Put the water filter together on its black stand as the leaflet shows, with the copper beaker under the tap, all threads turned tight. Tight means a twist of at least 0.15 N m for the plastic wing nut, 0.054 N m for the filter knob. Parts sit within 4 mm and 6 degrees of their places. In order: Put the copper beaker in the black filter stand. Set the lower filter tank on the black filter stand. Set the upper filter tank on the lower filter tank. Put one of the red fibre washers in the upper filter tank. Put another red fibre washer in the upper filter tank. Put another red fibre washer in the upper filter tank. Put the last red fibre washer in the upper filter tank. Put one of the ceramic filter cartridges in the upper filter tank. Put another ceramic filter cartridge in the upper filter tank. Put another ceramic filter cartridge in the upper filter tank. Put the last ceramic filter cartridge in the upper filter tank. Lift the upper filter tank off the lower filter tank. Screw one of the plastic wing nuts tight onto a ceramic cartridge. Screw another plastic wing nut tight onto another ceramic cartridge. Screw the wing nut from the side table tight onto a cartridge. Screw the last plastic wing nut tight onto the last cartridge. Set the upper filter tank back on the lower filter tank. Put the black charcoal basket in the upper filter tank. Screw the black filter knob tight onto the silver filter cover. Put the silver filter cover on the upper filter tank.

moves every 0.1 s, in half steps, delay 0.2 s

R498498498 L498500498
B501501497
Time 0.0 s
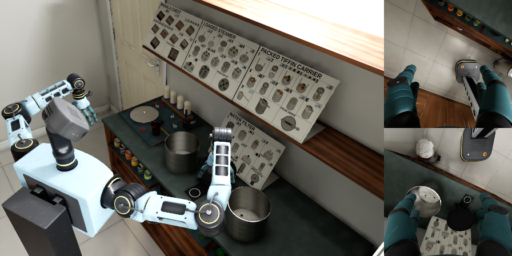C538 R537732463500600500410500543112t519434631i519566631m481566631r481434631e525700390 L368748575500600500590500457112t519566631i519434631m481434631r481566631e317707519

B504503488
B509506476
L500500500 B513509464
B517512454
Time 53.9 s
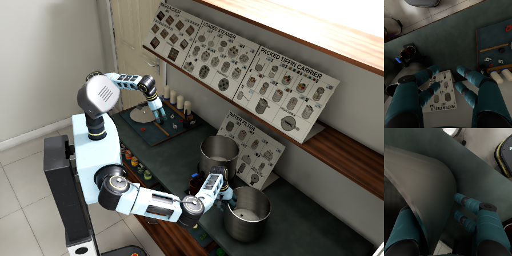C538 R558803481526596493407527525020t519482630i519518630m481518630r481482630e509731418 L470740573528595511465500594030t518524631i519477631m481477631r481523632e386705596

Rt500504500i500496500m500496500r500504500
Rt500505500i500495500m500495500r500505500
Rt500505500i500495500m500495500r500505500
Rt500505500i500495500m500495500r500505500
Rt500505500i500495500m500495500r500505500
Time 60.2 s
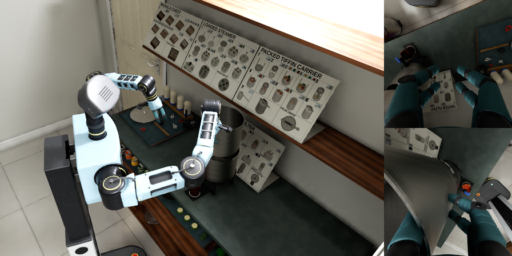C538 R537731522513596524455527415000t518493630i519506630m481507630r481494631e510700438 L470740574528595511465500594030t518524631i519477631m481477631r481523632e386705596

R498500496
R500506498
R502516500504500498500
R504524502
R504524500
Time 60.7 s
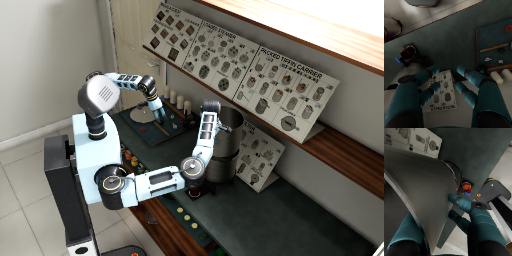C538 R537731522513596524455527415000t518493630i519506630m481507630r481494631e510701438 L470740574528595511465500594030t518524631i519477631m481477631r481523632e386705596

R502518500
hold
hold
R498496496504500498500
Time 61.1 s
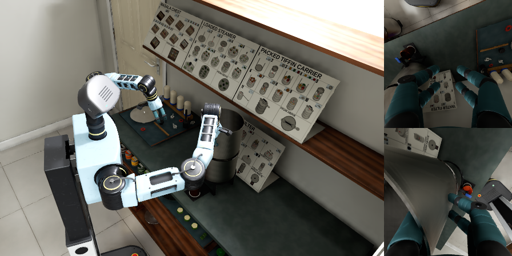C538 R538736523513596524455528415000t518493630i519506630m481507630r481494631e510703438 L470740574528595511465500594030t518524631i519477631m481477631r481523632e386705596

hold
Ri499462467m499462470r499540463
hold
hold
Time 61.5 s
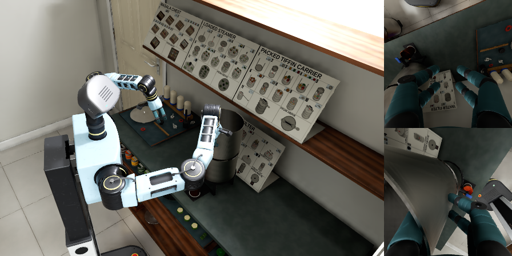C538 R538737523513596524455528415000t518493630i519506630m481507630r481494631e510703438 L470740574528595511465500594030t518524631i519477631m481477631r481523632e386705596

hold
R496496494
hold
hold
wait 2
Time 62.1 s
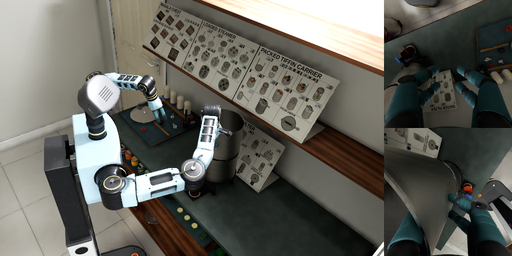C538 R538737523513596524455528415000t518493630i519506630m481507630r481494630e510703437 L470740574528595511465500594030t518524631i519477631m481477631r481523632e386705596

R496500498
R496504500
R496506498
R498508498
R498508496
R498510496
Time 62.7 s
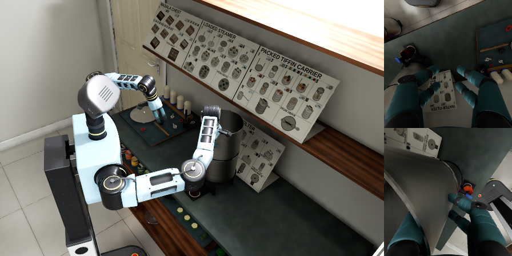C538 R538738523513596524455528415000t518493630i519506630m481507630r481494630e510704437 L470740574528595511465500594030t518524631i519477631m481477631r481523632e386705596

R498508496
R498508496
R498508496
R498510496
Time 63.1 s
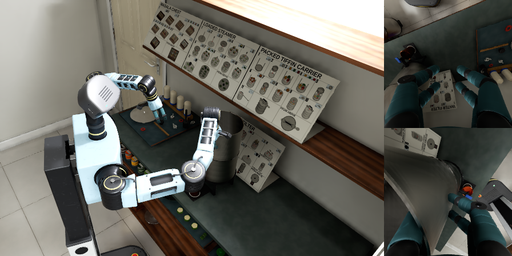C538 R538740523513596524455528415000t518493630i519506630m481507630r481494630e510705437 L470740573528595511465500594030t518524631i519477631m481477631r481523632e386705596

R498496496
Ri499462467m499462470r499540462
hold
hold
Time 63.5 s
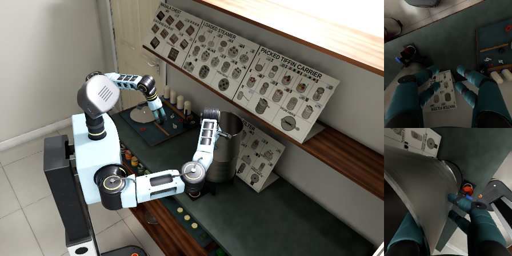C538 R537741523513596525455528415000t518493630i519506630m481507630r481494630e511705437 L470740573528595511465500594030t518524631i519477631m481477631r481523632e386705596

hold
R496496496
R496498496500500500500t501525484i499464471m499465474r499538467
Rt500512494i499482490m499482491r499520488
R498498498500500498500t500499500i500501500m500501500r500499500
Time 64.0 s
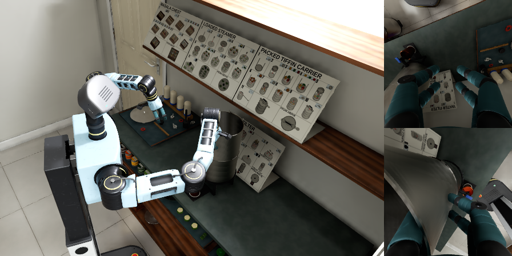C538 R538741523513596525455528415000t518493630i519506630m481507630r481494630e510705437 L470740574528595511465500594030t518524631i519477631m481477631r481523632e386705596

Rt500498500i500503500m500503500r500497500
Rt500496500i500504500m500504500r500496500
Rt500487500i500513500m500513500r500487500
Rt500484500i500517500m500517500r500483500
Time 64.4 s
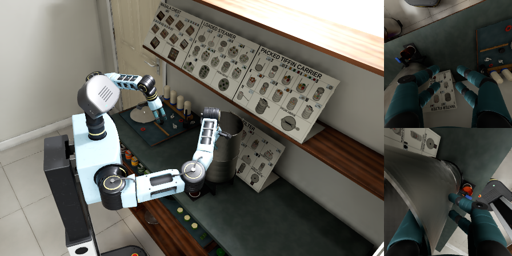C538 R537741523513596524455528415001t518491631i519509631m481509631r481491631e510705437 L470740573528595511465500594030t518524631i519477631m481477631r481523632e386705596

Rt500489500i500512500m500512500r500488500
Rt500496500m500505500
Ri500501500r500499500
hold
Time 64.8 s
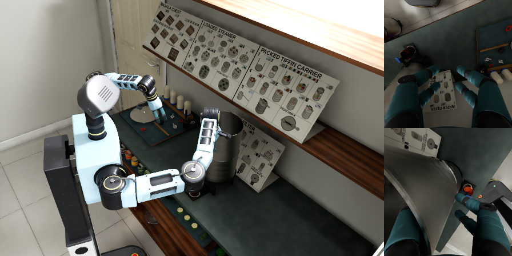C538 R538741523514596525455528415029t518477631i519522631m481523631r481478631e510705437 L470740574528595511465500594030t518524631i519477631m481477631r481523632e386705596

hold
R498486496
R498468496
R498436496
R498410496
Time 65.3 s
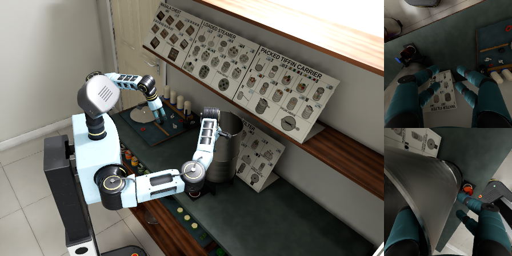C538 R538740523514596524455528415030t518477631i519523631m481523631r481476631e510705437 L470740573528595511465500594030t518524631i519477631m481477631r481523632e386705596

R496394486500508502500
R493394472500518504500
R490416444500536506500
R486446416500554510500
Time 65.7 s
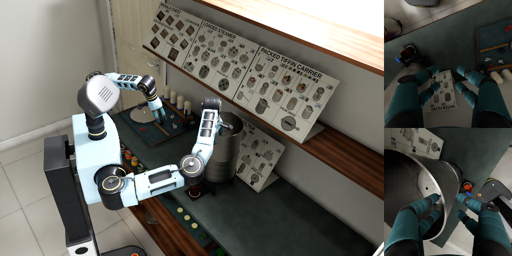C538 R538725522514596524453528416030t518477631i519523631m481523631r481476631e509698439 L470740574528595511465500594030t518524631i519477631m481477631r481523632e386705596

R483480385502574514500
R482506365502588516500e515502386
R478524355503594518500e510510372
R476534355505596518500e500514368
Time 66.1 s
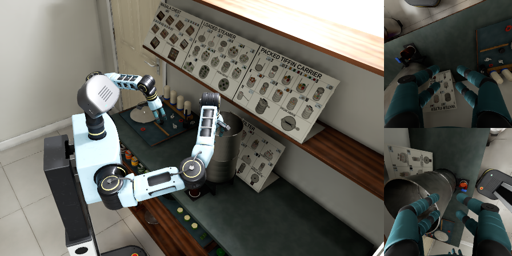C538 R535717508516597520427525436030t518477631i519523631m481523631r481476631e511694431 L470740574528595511465500594030t518524631i519477631m481477631r481523632e386705596

R476538361507594518500e492526374
R478542365510592516500
R478544365510592516500
R478544361512594514500
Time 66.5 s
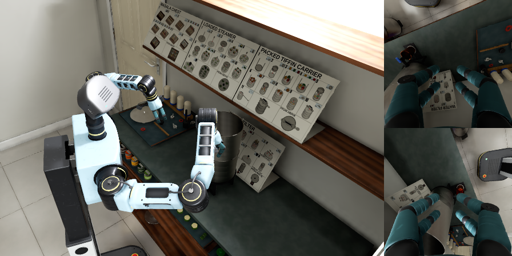C538 R532722485516597516403519485030t518477631i519523631m481523631r481476631e511696409 L470740573528595511465500594030t518524631i519477631m481477631r481523632e386705596

R476544357514596512500
R476546355516598508500
R474546355516598506500
R474544359516596504500
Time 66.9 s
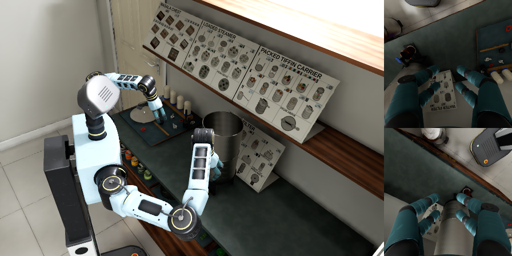C538 R529729462518597515409511539030t518477631i519523631m481523631r481476631e505702387 L470740573528595511465500594030t518524631i519477631m481477631r481523632e386705596

R476542369516590502500
R477538383514582500500
R483528409510564498500
R488520438506544498500
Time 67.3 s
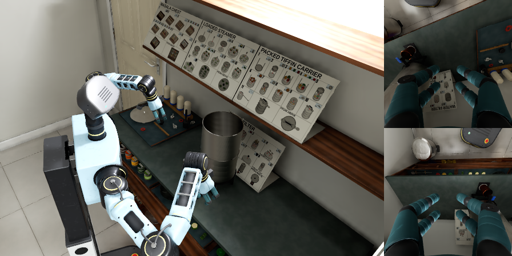C538 R526736439524596513442503582030t518477631i519523631m481523631r481476631e488705365 L470740573528595511465500594030t518524631i519477631m481477631r481523632e386705596

R493510468502524500500
R496504486
hold
hold
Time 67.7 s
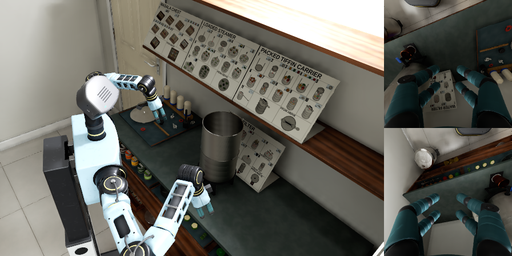C538 R524740429528595511465500594030t518477631i519523631m481523631r481476631e475705357 L470740573528595511465499594030t518524631i519477631m481477631r481523632e386705596

hold
hold
hold
R498500500
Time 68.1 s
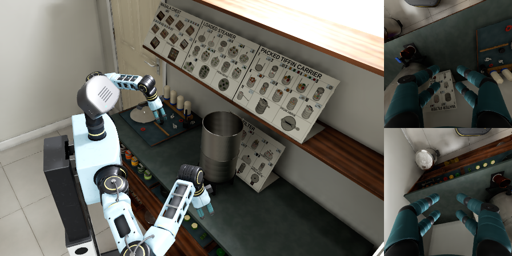C538 R524740428527596510465500594030t518477631i519523631m481523631r481476631e475705357 L470740573528595511465499594030t518524631i519477631m481477631r481523632e386705596

R498502502
hold
hold
hold
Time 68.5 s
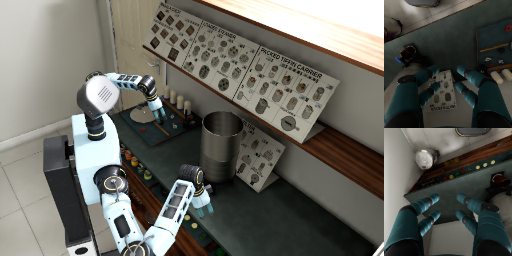C538 R524740429527596510465500594030t518477631i519523631m481523631r481476631e475705357 L470740573528595511465499594030t518524631i519477631m481477631r481523632e386705596

B501500501
B506498509
B515496525
R502500500 B525494543
B534492557
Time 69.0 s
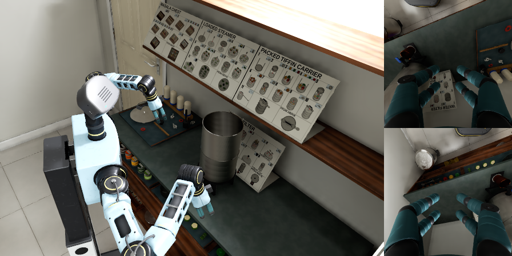C538 R525740429527596510465500594030t518477631i519523631m481523631r481476631e477705357 L470739574528595511464499593030t518524631i519477631m481477631r481523632e386705596

B539491566
B541491569
B539491565
B534492556
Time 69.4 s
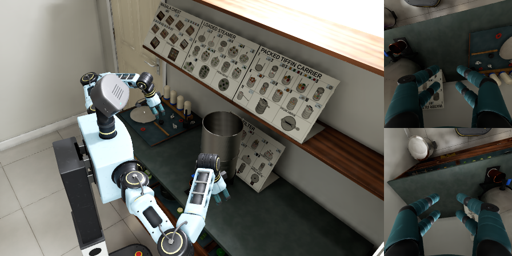C538 R542740449525596514451500587030t518477631i519523631m481523631r481476631e505705371 L466739583526595515451499587030t518524631i519477631m481477631r481523632e380705593

B525494543
B514497525
hold
hold
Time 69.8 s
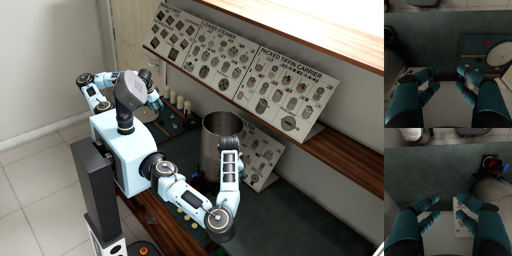C538 R559740474522596518437500578030t518477631i519523631m481523631r481476631e534705390 L462740594523595519437499578030t518524631i519477631m481477631r481523632e374705589

hold
hold
hold
hold
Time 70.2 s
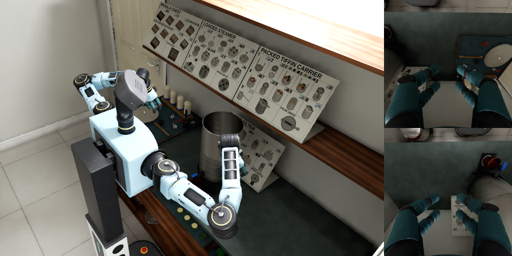C538 R558739476523596519436500577030t518477631i519523631m481523631r481476631e536705392 L459739594523595520436500577030t518524631i519477631m481477631r481523632e373705588

hold
hold
hold
hold
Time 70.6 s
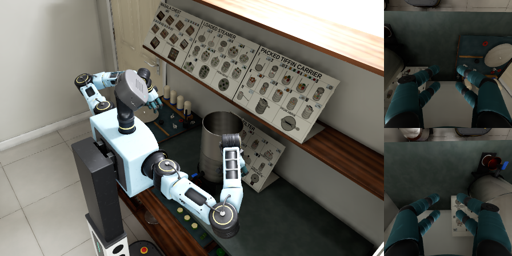C538 R559740477522596519436500577030t518477631i519523631m481523631r481476631e536705392 L461740595523595520436499577030t518524631i519477631m481477631r481523632e374705589

hold
hold
L494510508500504500500t500506500i500494500m500494500r500507499
L487520518498508502500
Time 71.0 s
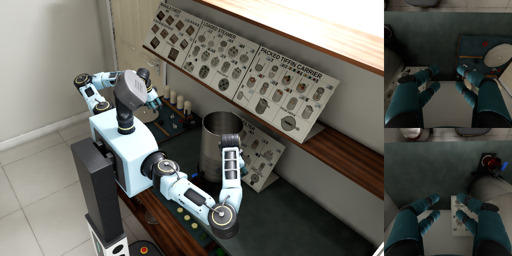C538 R559740476522596519436500577030t518477631i519523631m481523631r481476631e536705392 L460740595523595520436499577030t518524631i519477631m481477631r481523632e374705588

L477542535496516504500m500494500
L468562553496524508500i500497500
L460580567494532510500r500501500
L456590577494536512500
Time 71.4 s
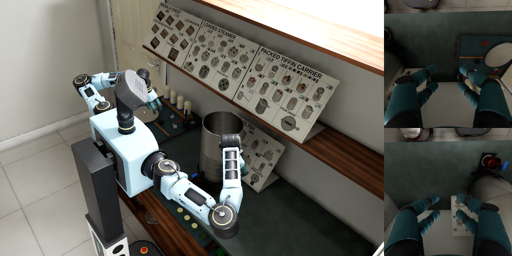C538 R559740476522596519436500577030t518477631i519523631m481523631r481476631e536705392 L459743598523596518439500579041t518529631i519472631m481472631r481529631e372706587

L454598583494538512500
L452602587496540512500
L449604589498540512500
L449606589498540514500
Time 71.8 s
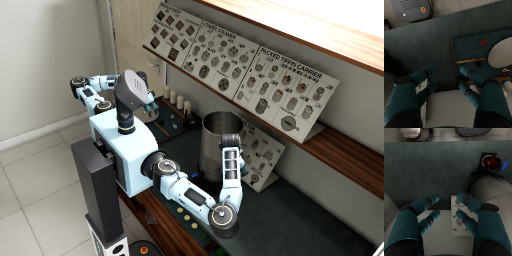C538 R559740476522596519436500577030t518477631i519523631m481523631r481476631e536705392 L452757610519598509456500590042t518529631i519471631m481470631r481530631e368707584

L449606589498540514500
L451606589500542516500
L451606589502542516500
L452606587502542516500
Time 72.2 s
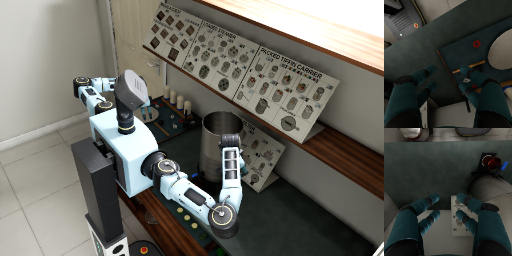C538 R559740476522596519436500577030t518477631i519523631m481523631r481476631e536705392 L444775625513599502478501598042t518529631i519471631m481470631r481530631e371708587

L454602585502540514500
L456598581504538514500
L458590575504536512500e573528530
L462582569506532512500
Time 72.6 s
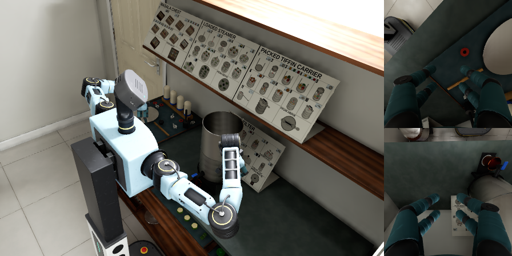C538 R559740476522596519436500577030t518477631i519523631m481523631r481476631e536705392 L436794640505600499503501600042t518529631i519471631m481470631r481530631e380712592

L470562555506526508500
L481544537504518506500
L489524520504510504500
hold
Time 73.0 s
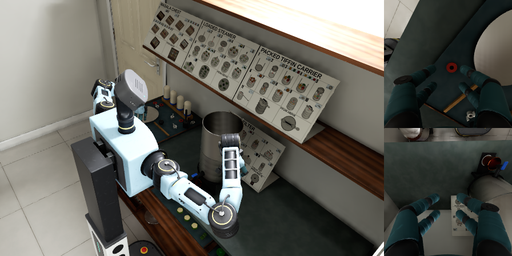C538 R559740477522596519436500577030t518477631i519523631m481523631r481476631e536705392 L429808652498600499522501598042t518529631i519471631m481470631r481530631e391717596

hold
hold
hold
hold
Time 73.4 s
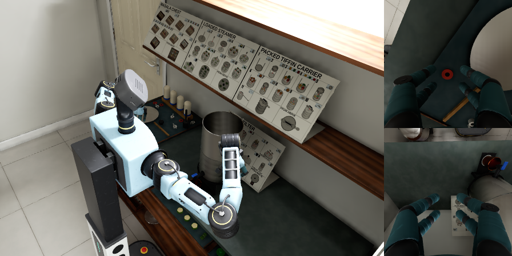C538 R559740476522596519436500577030t518477631i519523631m481523631r481476631e536705392 L427812655496600501526500597042t518529631i519471631m481470631r481530631e395719597

hold
L500498498
L502496498
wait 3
L498516498
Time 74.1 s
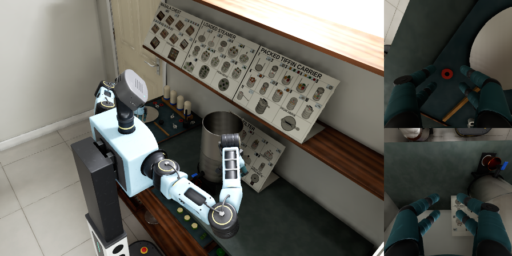C538 R559740476522596519436500577030t518477631i519523631m481523631r481476631e536705392 L428811655496600501526500597042t518529631i519471631m481470631r481530631e395719597

L498534496
L498552494
L498556494
L498546496
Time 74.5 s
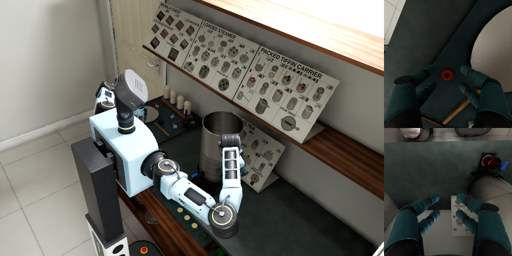C538 R559740476522596519436500577030t518477631i519523631m481523631r481476631e536705392 L428815654496600501526500597042t518529631i519471631m481470631r481530631e396720597

L498530498
L500514498
hold
hold
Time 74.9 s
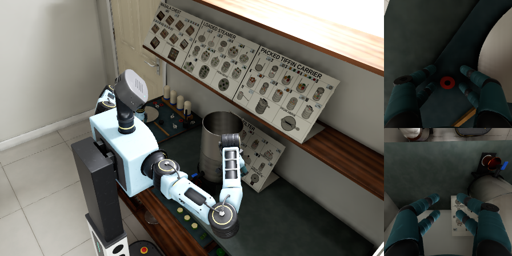C538 R559740476522596519436500577030t518477631i519523631m481523631r481476631e536705392 L428822654496600501526500597042t518529631i519471631m481470631r481530631e400725597

hold
L498500498
L498502498
L498504498
L500506498
L498498498
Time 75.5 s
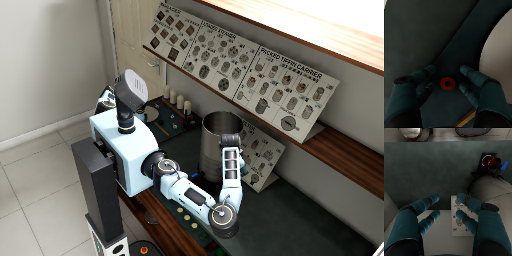C538 R559740476522596519436500577030t518477631i519523631m481523631r481476631e536705392 L428823654496600501526500597042t518529631i519471631m481470631r481530631e400725597

hold
hold
hold
hold
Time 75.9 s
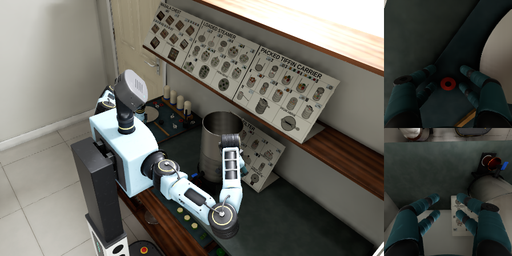C538 R559740476522596519436500577030t518477631i519523631m481523631r481476631e536705392 L428823654496600501526500597042t518529631i519471631m481470631r481530631e401725597

hold
L500498498t500498500i500503500m500502500r500498500
L500496500t500495500i500505500m500505500r500495500
Li500505500
Lt500495500i500505500m500505500r500496500
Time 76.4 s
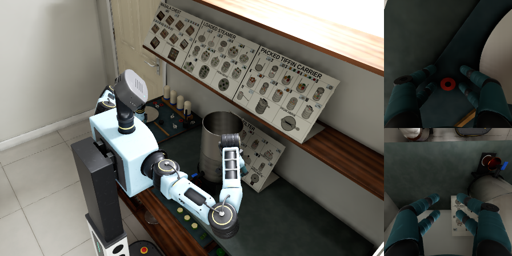C538 R559740476522596519436500577030t518477631i519523631m481523631r481476631e536705392 L428823654496600501526500597041t518529631i519472631m481471631r481529631e400725597

Lt500495500i500505500m500505500r500496500
Lt500495500i500505500m500505500r500496500
Lt500495500i500505500m500505500r500496500
Lt500495500i500505500m500505500r500496500
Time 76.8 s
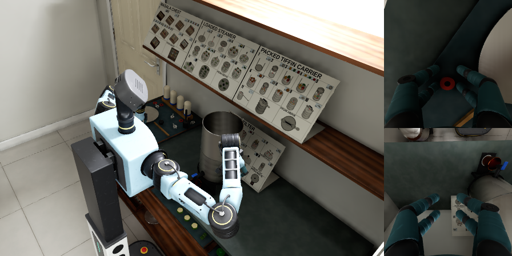C538 R559740476522596519436500577030t518477631i519523631m481523631r481476631e536705392 L428823654496600501526500597028t518522631i519478631m481477631r481524631e400725597

Lt500495500i500505500m500505500r500496500
Lt500495500i500505500m500505500r500496500
Lt500495500i500505500m500505500r500496500
Lt500495500i500505500m500499500r500496500
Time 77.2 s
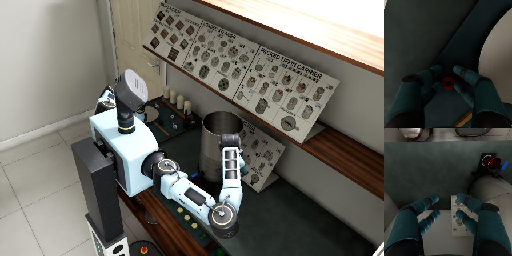C538 R559740476522596519436500577030t518477631i519523631m481523631r481476631e536705392 L428823654496600501526500597017t518516631i519483631m481482631r481520631e400725597

Lt500495500i500505500m500499500r500496500
Lt500495500i500505500r500501500
Lt500495500i500505500
Lt500495500i500505500
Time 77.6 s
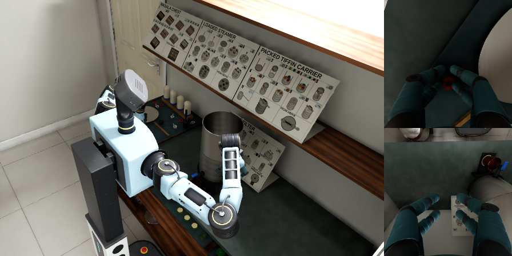C538 R559740476522596519436500577030t518477631i519523631m481523631r481476631e536705392 L428822654496600501526500597005t518510631i519489631m481483631r481516631e400725597

Lt500498500m500501500r500501501
Lt500497498i500505497m500507498r500494499
Lt500494497i500510495m500511497r500489497
Li500510495m500511497
L498498498t500497499i500504498m500504499r500496499
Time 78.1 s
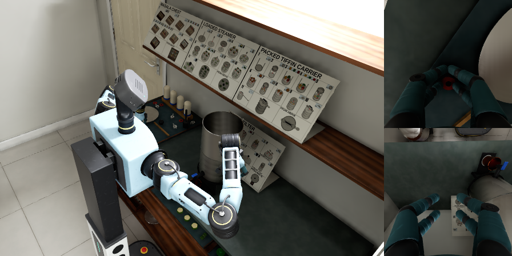C538 R559740476522596519436500577030t518477631i519523631m481523631r481476631e536705392 L428822654496600501526500597000t518506631i519493631m481484631r481516631e400725597

L498492498
L498480498t500498499m500503499
L500466496500502500500
L506450490500506500500
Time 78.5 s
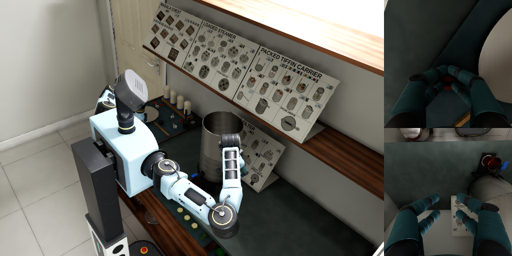C538 R559740476522596519436500577030t518477631i519523631m481523631r481476631e536705392 L428822654496600501526500597000t518506631i519493631m481486630r481515631e400725597

L513434482500512500500
L529420467500524500500t500498499
L543412453498538498500i500504498
L562408438498550500500
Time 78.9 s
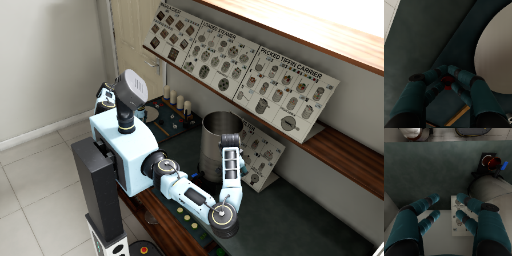C538 R559740476522596519436500577030t518477631i519523631m481523631r481476631e536705392 L429815653496600501529500596000t518506631i519493631m481486630r481515631e396720597

L572404426498560500500
L582400418500568500500
L586398414500572500500i500503499
L586398414498572500500
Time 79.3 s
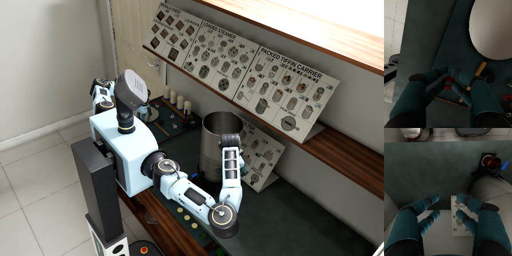C538 R559740476522596519436500577030t518477631i519523631m481523631r481476631e536705392 L438800644497600502552500585000t518506631i519493630m481486631r481514631e388714596

L584400416498570500500
L580404416498568500500
L580406418498568500500
Re500500502 L580406418498568500500e542478513
